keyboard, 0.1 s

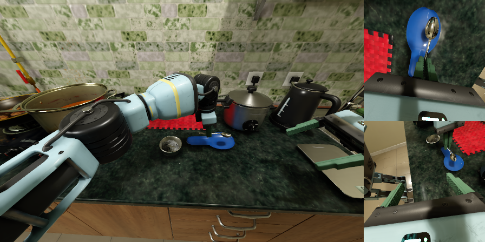R 326 241 222, -81 57 10, 12 0 99, 108. L 113 340 385, 18 98 1, -2 2 -100, 7. Camera 414, 0 58 81, 100 0 0

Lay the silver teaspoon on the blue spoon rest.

L> f1 w1 x3
